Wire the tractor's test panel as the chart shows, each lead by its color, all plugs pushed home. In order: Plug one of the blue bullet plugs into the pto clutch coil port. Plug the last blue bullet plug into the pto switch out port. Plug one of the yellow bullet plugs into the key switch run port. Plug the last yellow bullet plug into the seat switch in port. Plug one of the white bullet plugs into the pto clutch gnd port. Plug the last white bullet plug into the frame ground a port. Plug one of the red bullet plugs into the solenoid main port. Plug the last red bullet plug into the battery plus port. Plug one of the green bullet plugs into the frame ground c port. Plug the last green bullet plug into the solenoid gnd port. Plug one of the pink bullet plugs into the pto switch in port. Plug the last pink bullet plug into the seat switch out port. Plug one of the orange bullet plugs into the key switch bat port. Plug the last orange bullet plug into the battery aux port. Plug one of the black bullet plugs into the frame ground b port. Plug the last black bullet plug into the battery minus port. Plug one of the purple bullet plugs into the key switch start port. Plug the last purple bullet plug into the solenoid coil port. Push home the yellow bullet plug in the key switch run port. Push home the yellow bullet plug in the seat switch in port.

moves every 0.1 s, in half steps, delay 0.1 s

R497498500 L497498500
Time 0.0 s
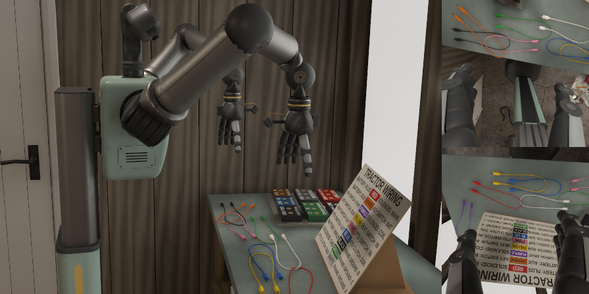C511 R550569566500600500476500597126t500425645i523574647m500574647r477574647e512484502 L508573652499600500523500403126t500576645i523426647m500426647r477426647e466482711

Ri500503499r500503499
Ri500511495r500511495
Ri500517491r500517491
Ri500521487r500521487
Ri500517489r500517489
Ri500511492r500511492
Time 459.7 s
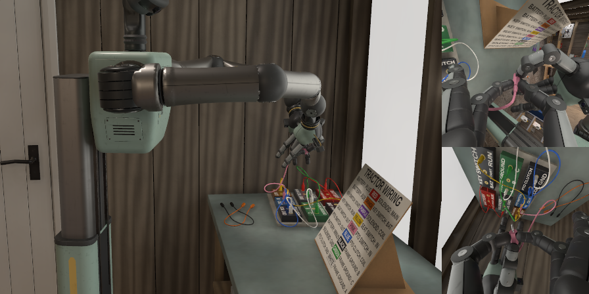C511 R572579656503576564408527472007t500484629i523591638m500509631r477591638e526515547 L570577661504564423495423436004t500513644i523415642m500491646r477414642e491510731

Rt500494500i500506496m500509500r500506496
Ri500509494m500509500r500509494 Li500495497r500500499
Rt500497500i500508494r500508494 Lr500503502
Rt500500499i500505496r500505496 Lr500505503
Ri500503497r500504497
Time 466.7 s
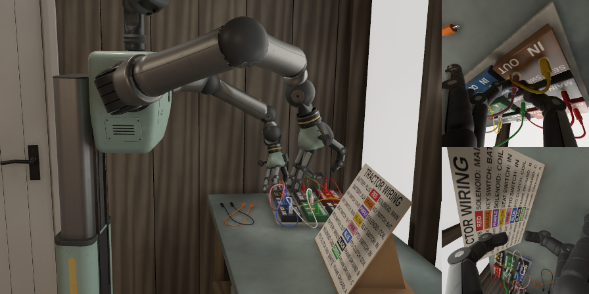C511 R571574560537593506410537476022t500480629i523602629m500519631r477602629e509492494 L562633730518595473569508572004t500511643i523412640m500490646r477422645e485525735

hold
hold
Lt500477487i500499499m500537476r500498499
Lt500487494i500496497m500523488r500489494
Lt500501500i500492494m500503498r500482489
Lt500507502i500484487m500494501r500485491
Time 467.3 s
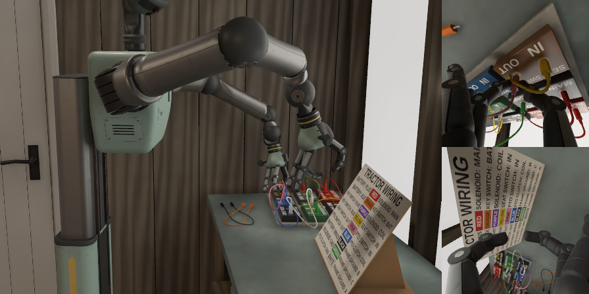C511 R571574560537593506410537476022t500480629i523602629m500519631r477602629e509492494 L562633731518595473569508572006t500513644i523411640m500489646r477413641e485525734

Lt500507501m500493500r500487491
Lt500507501m500493501r500490492
L498498497t500503500i500493494m500496500
Li500496496m500499500
Lt500499500i500496497m500501500
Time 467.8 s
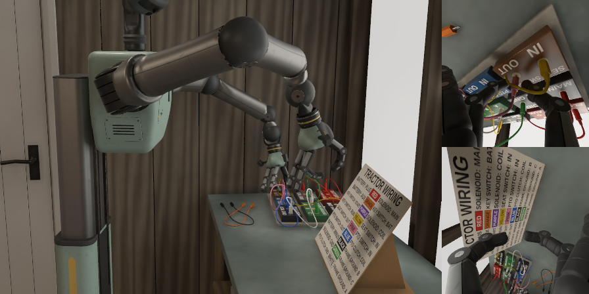C511 R571574561537593506410537476022t500480629i523602629m500519631r477602629e509492494 L562633731518595473569508572020t500519645i523399631m500482647r477399630e485525735

Li500499499
hold
hold
L497488500495500496500i500499499
L494480499490500492500
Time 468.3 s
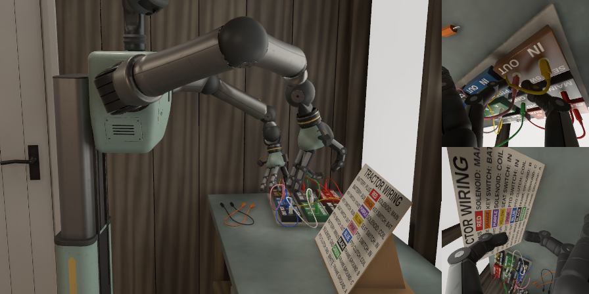C511 R571574560537593506410537476022t500480629i523602629m500519631r477602629e509492494 L562633731518594473569508572018t500519645i523399630m500483647r477398629e484525735

L494484499493500493500
hold
hold
hold
hold
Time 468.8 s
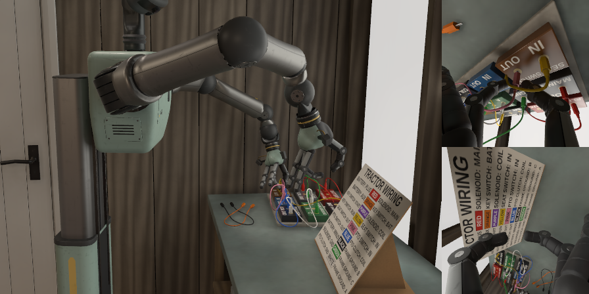C511 R571574561537593506410537476022t500480629i523602629m500519631r477602629e509492494 L562630731522592469569508572018t500519645i523399630m500483647r477398629e482524736

hold
Lt500497500m500504500
Lt500495500m500505500
Lt500495500m500505500
Lt500495500m500506500
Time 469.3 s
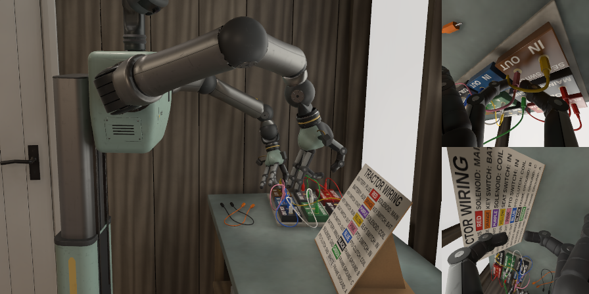C511 R571574561537593506410537476022t500480629i523602629m500519631r477602629e509492494 L562630731522592469569508572011t500515645i523399630m500486647r477398629e482524736

Lt500495500m500506500
Lt500499500m500502499
Lt500488495i500501500m500519491r500502502
Lt500477488i500503503m500534480r500505505
Lt500471483i500506505m500542471r500506505
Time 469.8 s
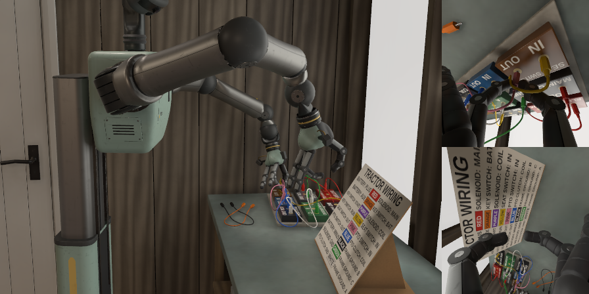C511 R571574561537593506410537476022t500480629i523602629m500519631r477602629e509492494 L562631731521592469569508572005t500512645i523401633m500489647r477399631e482524736

Li500506505r500506505
Li500506505r500506505
Li500506504r500507505
Lr500507505
Li500503502
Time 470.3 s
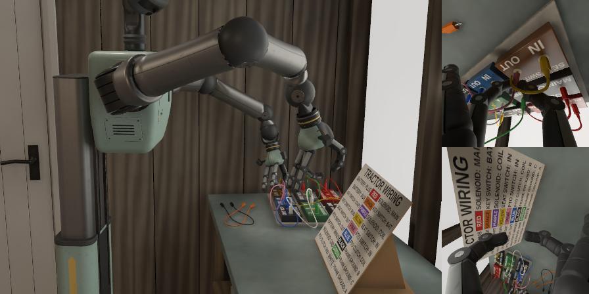C511 R571574561537593506410537476022t500480629i523602629m500519631r477602629e509492494 L562631731521592469569508572004t500511644i523410639m500490646r477410639e482524736

Li500505503r500505503
hold
hold
Li500503501r500504502
L497494500
Li500503501r500504502
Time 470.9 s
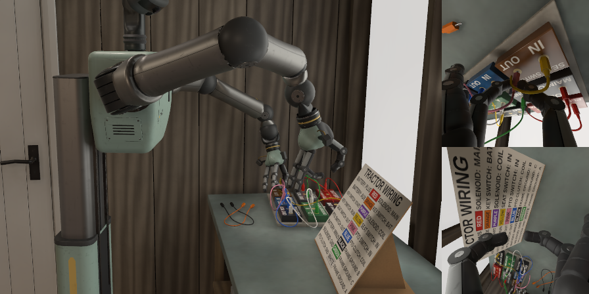C511 R571574561537593506410537476022t500480629i523602629m500519631r477602629e509492494 L562631731521592469569508572004t500511644i523416643m500490646r477415642e482524736

Li500505502r500504502
hold
L498496497
L499504496
L499510496i500501501r500502501
L497510500
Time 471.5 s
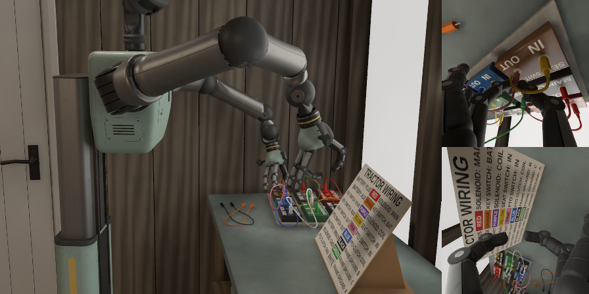C511 R571574560537593506410537476022t500480629i523602629m500519631r477602629e509492494 L562631730522592468569508572004t500511644i523421644m500489646r477420644e482525736

hold
L494508502
L493510500
L494516499
L496524498
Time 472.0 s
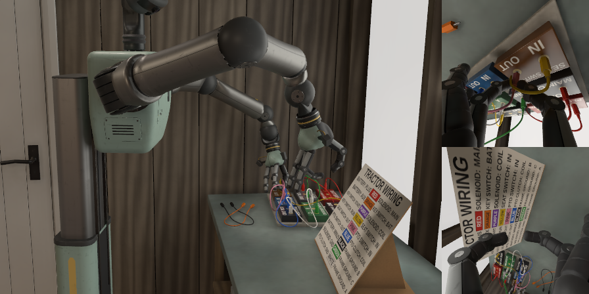C511 R571574560537593506410537476022t500480629i523602629m500519631r477602629e509492494 L562631730522592468569508572004t500511644i523422645m500489646r477421645e482525736

hold
hold
L493510500
L493502500
hold
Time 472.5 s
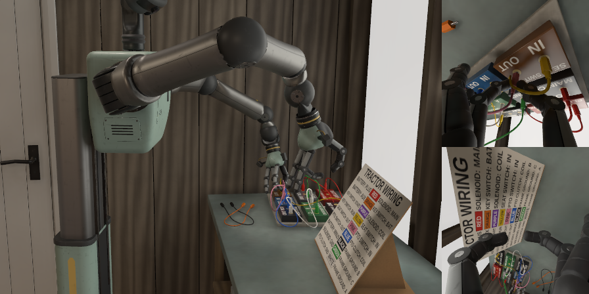C511 R571574560537593506410537476022t500480629i523602629m500519631r477602629e509492494 L563632730522592469569508572004t500510643i523422645m500488647r477421645e483525736

L494502499
hold
hold
L497498500496500505500
L501492502493500507500
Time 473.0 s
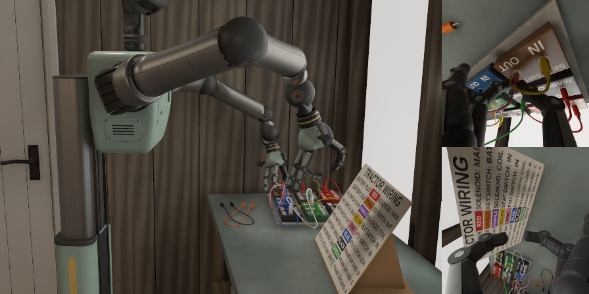C511 R571574560537593506410537476022t500480629i523602629m500519631r477602629e509492494 L562632731521592468569509572004t500510643i523422645m500488647r477421645e483525735

L502486499495500506500
L500478497
L498472497
L496470498
L498474497
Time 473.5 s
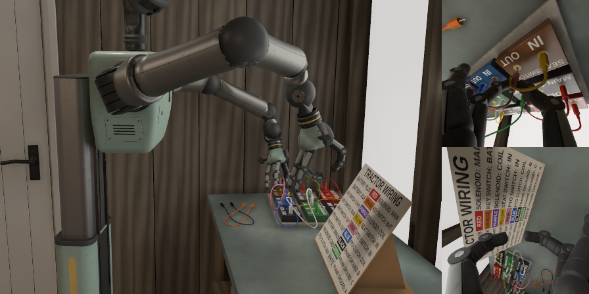C511 R571574560537593506410537476022t500480629i523602629m500519631r477602629e509492494 L563627731518592465569514572004t500510643i523422645m500488647r477421645e484524735

L503478493
hold
L500494497
hold
hold
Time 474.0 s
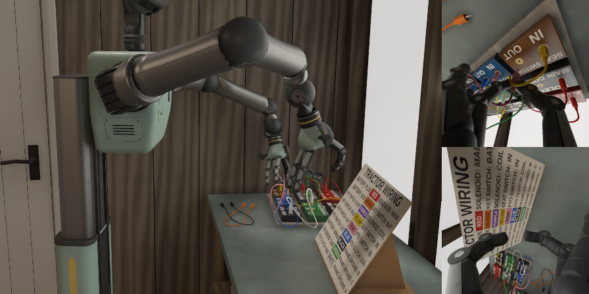C511 R571574561537593506410537476022t500480629i523602629m500519631r477602629e509492494 L564624730518592465569514571004t500510643i523422645m500488647r477421645e484523735

hold
L496502498
L496508498501500502500
L497514500502500503500
L496516501505500504500
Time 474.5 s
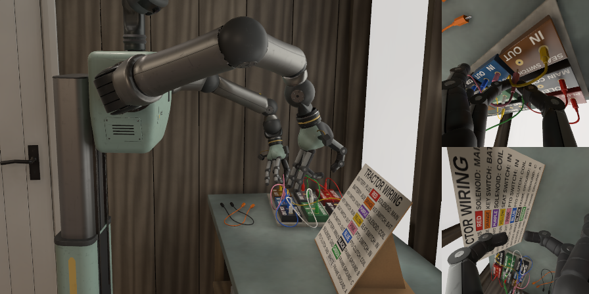C511 R571574560537593506410537476022t500480629i523602629m500519631r477602629e509492494 L563626730517592466568514572004t500510643i523422645m500488647r477421645e485523734

L494512499
L496508498
L496506498
L497506500
L499508498
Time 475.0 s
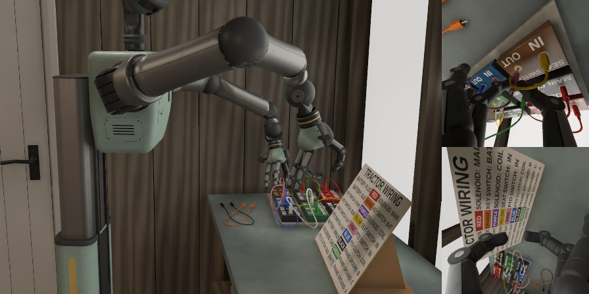C511 R571574561537593506410537476022t500480629i523602629m500519631r477602629e509492494 L563629731516593467568513572004t500510643i523422645m500488647r477421645e486525734

L498508497
L496504498
hold
hold
L496508501497500495500
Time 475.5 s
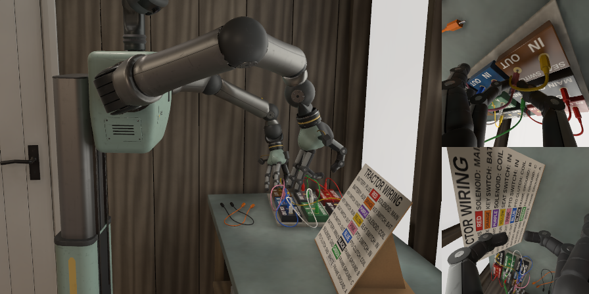C511 R571574560537593506410537476022t500480629i523602629m500519631r477602629e509492494 L563630731516593467568513572004t500510643i523422645m500488647r477421645e487525733

L494514502494500492500
L493518500495500493500
L496518498
L496522498
L496524498
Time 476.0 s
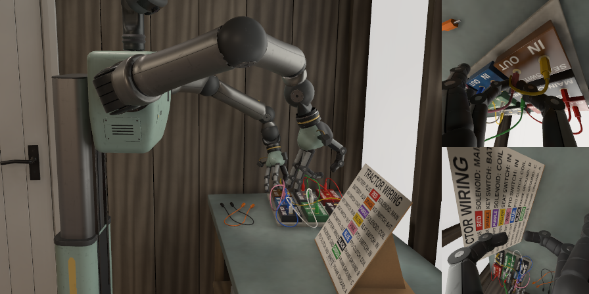C511 R570574560537593506410537476022t500480629i523602629m500519631r477602629e509492494 L563632731521591464569512571004t500509643i523422645m500488647r477421645e485527734

hold
hold
L494514499
L494508499
L494506499
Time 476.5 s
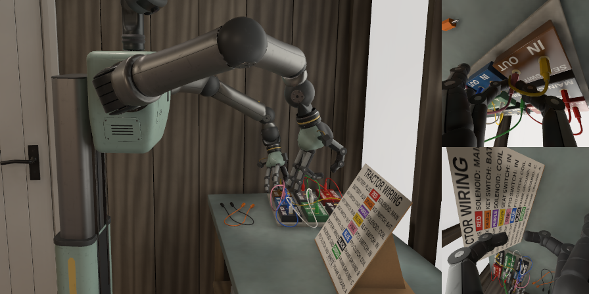C511 R571574560537593506410537476022t500480629i523602629m500519631r477602629e509492494 L563632731521591464569513571004t500508642i523422645m500487647r477421645e485527734

hold
hold
Lt500477487m500543471
Lt500484492i500494497m500534480r500494497
Lt500498499i500483490m500513493r500484490
Lt500509503i500482489m500498499r500483489
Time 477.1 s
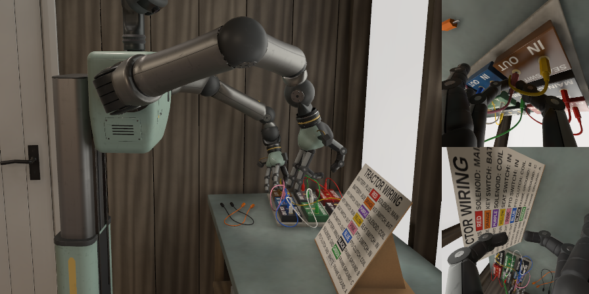C511 R571574560537593506410537476022t500480629i523602629m500519631r477602629e509492494 L563632731520591464569513571004t500509642i523419644m500487647r477418644e485527734

Lt500510503m500496500r500487491
Lt500510503i500489491m500495500r500489492
Lr500492494
Lt500502500m500499500
hold
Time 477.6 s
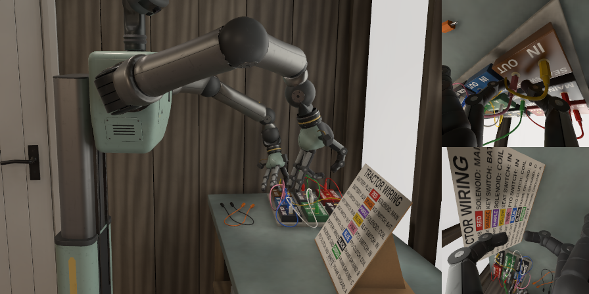C511 R571574561537593506410537476022t500480629i523602629m500519631r477602629e509492494 L563633731520591464569513571020t500520645i523399630m500482646r477398630e485527734

hold
hold
hold
hold
L496498498
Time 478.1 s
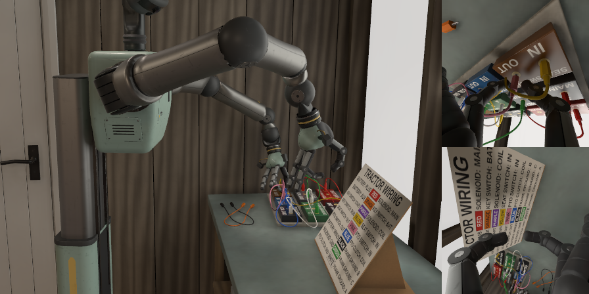C511 R571574561537593506410537476022t500480629i523602629m500519631r477602629e509492494 L563633731520591464569513571019t500519645i523398629m500483647r477397629e485527734

hold
hold
hold
L493488497504500499500
L491480497509500496500
L493482497
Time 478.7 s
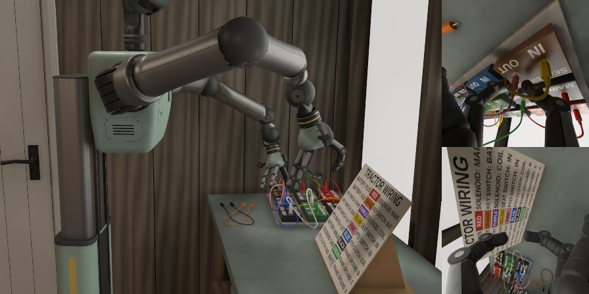C511 R571574561537593506410537476022t500480629i523602629m500519631r477602629e509492494 L562632731520592466569511572019t500519645i523398629m500483647r477397629e482525736

hold
hold
hold
hold
hold
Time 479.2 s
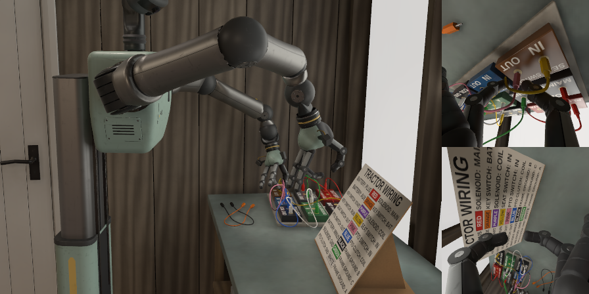C511 R571574560537593506410537476022t500480629i523602629m500519631r477602629e509492494 L562631731522592468569509572019t500519645i523398629m500483647r477397629e481525736

Lt500497500m500503500
Lt500495500m500505500
Lm500505500
Lt500495500m500505500
Lt500495500m500505500
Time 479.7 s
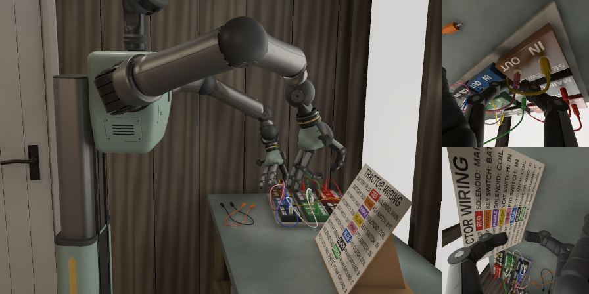C511 R571574560537593506410537476022t500480629i523602629m500519631r477602629e509492494 L562631731522592468569509572011t500515645i523398629m500487647r477397629e481525736

Lt500501500m500506500
Lt500494498i500501501m500510496
Lt500482492i500503503m500526486r500503503
Lt500472485i500505505m500538474r500506505
Lt500471483i500506505m500540471r500508506
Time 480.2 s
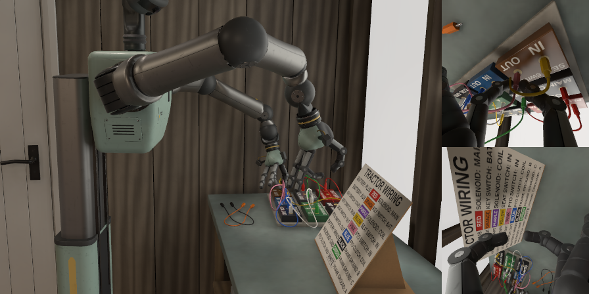C511 R571574560537593506410537476022t500480629i523602629m500519631r477602629e509492494 L562631731522592468569509572005t500512645i523400631m500490647r477400631e481525736

Li500506505r500506505
Li500506505r500506505
Lt500473484i500507505r500507505
Li500507505r500506504
hold
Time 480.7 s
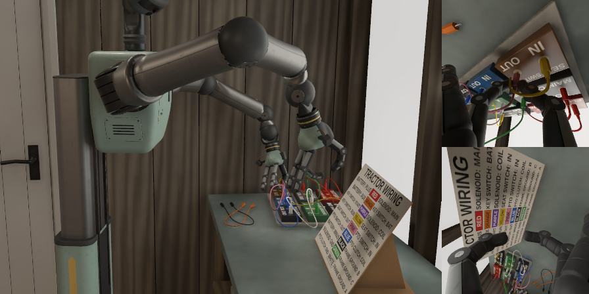C511 R571574561537593506410537476022t500480629i523602629m500519631r477602629e509492494 L562631731522592468569509572004t500512644i523408638m500490647r477409639e481525736

L498500497i500504503r500504502
L499508496r500504503
L498510497i500501500r500505503
L497510500
L496510501501500502500i500498499r500499499
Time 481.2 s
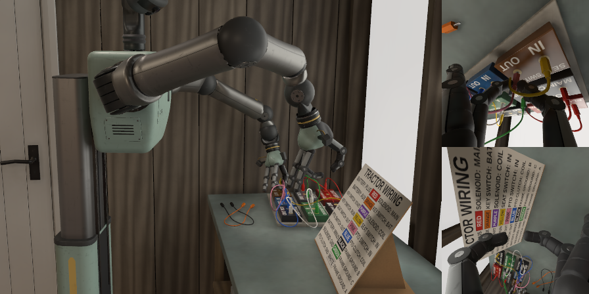C511 R570574560537593506410537476022t500480629i523602629m500519631r477602629e509492494 L562631731522592468569508572004t500511644i523414642m500490646r477415643e482526736

L494510499r500500499
L493514497t500474485r500501500
L496522498r500503502
L496526498r500505502
hold
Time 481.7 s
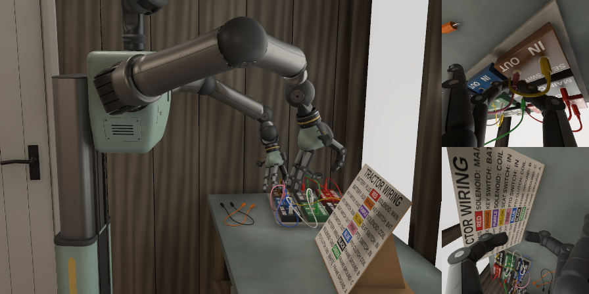C511 R570574560537593506410537476022t500480629i523602629m500519631r477602629e509492494 L562633731522592468569508572004t500510643i523413641m500489647r477418644e483526735

L496508498r500502500
L493494497r500502501
L493490497
L493490497
hold
